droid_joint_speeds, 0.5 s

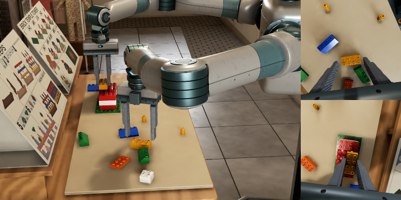R joints 96 13 -97 71 97 -87 -44, 706 -35 107, 0 0 -100, 98 19 0, 30. L joints 95 54 -100 122 -91 83 -32, 509 273 60, 0 0 -100, -99 17 0, 75. Torso joints 629. Base. Camera 289 1445 711, 14 -90 -41, -99 -15 -2

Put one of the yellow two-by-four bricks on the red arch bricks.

[-0.03, 0.00, -0.01, 0.00, -0.02, 0.02, 0.00, 0.88, 0.00, 0.00, 0.00, 0.00, 0.00, 0.00, 0.00, 0.41, 0.000, 0.000, 0.000, 0.000]
